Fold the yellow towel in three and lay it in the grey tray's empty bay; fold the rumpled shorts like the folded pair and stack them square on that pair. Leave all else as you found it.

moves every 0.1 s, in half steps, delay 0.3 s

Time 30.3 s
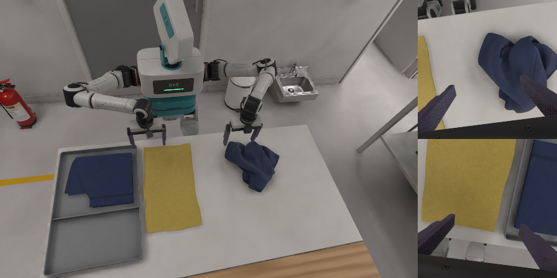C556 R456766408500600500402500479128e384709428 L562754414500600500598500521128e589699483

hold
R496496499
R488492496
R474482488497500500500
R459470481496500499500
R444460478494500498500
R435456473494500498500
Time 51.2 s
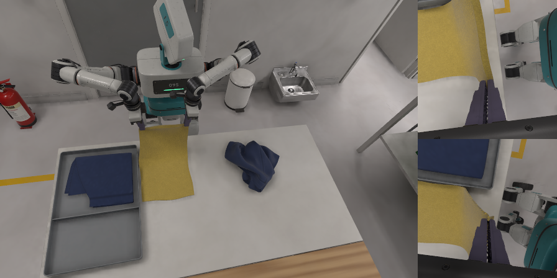C556 R446757424508599508480493598003e371697445 L497757435489599505480493598003e561679479

R497542490515502504500 L498544486515500504500
R499540484516500505500e522510474 L501542483516500505500
R500540480516500505500 L501540478518500503500
R502538474518500503500 L502538474518500503500
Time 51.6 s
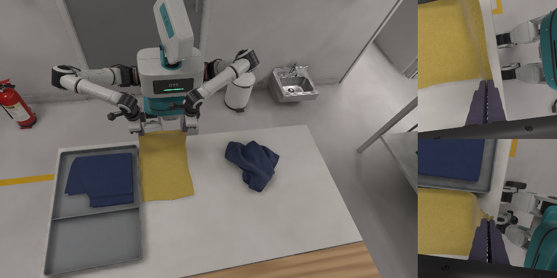C556 R445767423507598518482483597003e372701440 L496767433487598514482484597003e561685470

R502538471518500503500 L503538472518500503500
R502538471518500503500 L505538471518500503500e482544458
R503536472516500505500 L503538472518500503500e479544461
R503536472515500504500 L503536472515500504500
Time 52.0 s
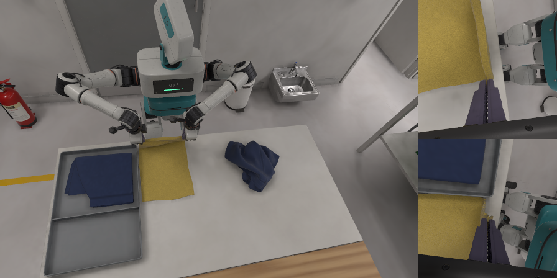C556 R445775418504595531483470594003e378705433 L497775427484595527482471594003e559694460

R505536471515500504500 L506536472515500504500
R505536471515500504500 L505534471516500502500
R505536471515500504500 L505534471516500502500
R505534471515500504500 L505534471513502503500
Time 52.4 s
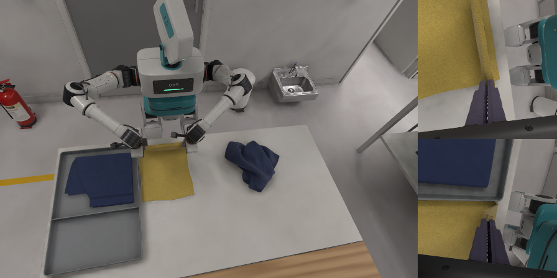C556 R446782413502591541484459590003e384709428 L497783422481591537483460590003e555702454

R505534471513500503500 L507534470513500503500
R505530471510500503500 L506532472510500503500
R504526475506500502500 L504526475509500502500
R503518482504500501500 L503518482
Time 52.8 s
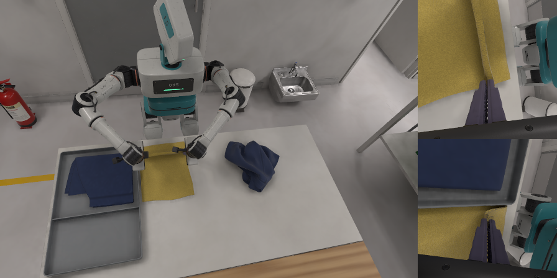C556 R448791406499585553485447584003e396718420 L499791415479585549485448584003e548718445

R500510490 L502510491
R501504496 L501504496500500500500
hold
hold
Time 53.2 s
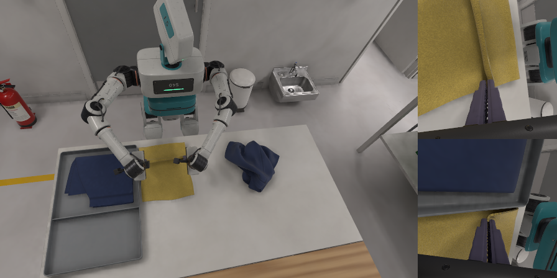C556 R448796401499582557486443581003e402723418 L500796410478582553485443581003e542725442

hold
R500500500502500501500
hold
hold
hold
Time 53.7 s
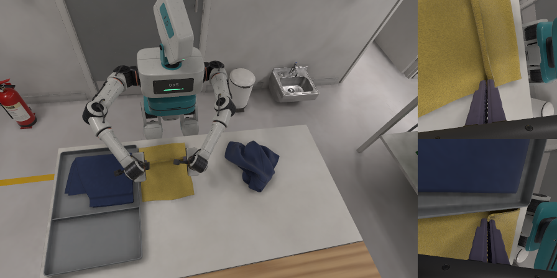C556 R448796401499582557486443581003e402723418 L500796410478582553485443581003e542726442

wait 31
R500498500500500500510 L502500501500500500510
R500498500500500500519 L502498501500500500519
R500496500
R498498499500498500506 L498498499503500500521
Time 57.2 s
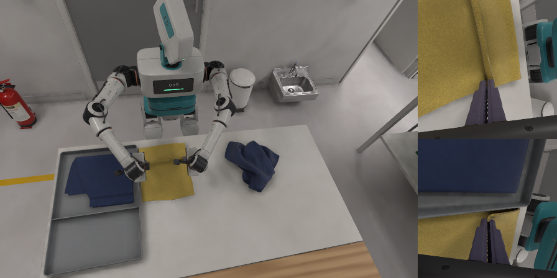C556 R449796401498582557486443581003e402723418 L500796410478582553485444581003e542726442

R500498500 L498498499
R500498500500500500500 L500498500
hold
hold
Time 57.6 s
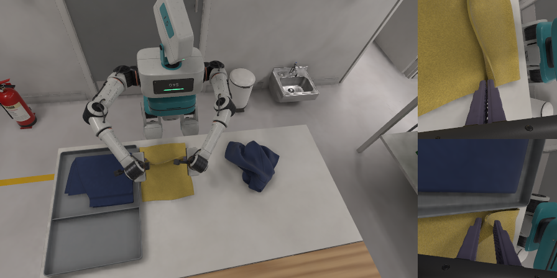C556 R448796401498582557485443581024e402723418 L500796410478581554485443581016e542726442

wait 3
R502498491 L502498491497502500500
R505496481496500499500 L503496482496502499500
R508494466491500498500e521492499 L505494466491500498500
R511490453487500497503 L508490453487500497503
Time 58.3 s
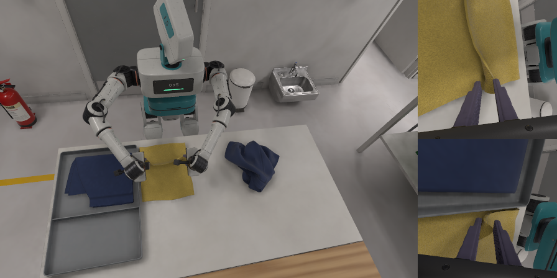C556 R448795400498582557486443581024e403723417 L500796409478581554485443581024e541726442

R512488444481500495500 L511486446480500500500
R512484441474500495506 L510484444473500499507
R511482443468500496500 L511482446468498499500
R511482446466500495504 L510484447466498499503
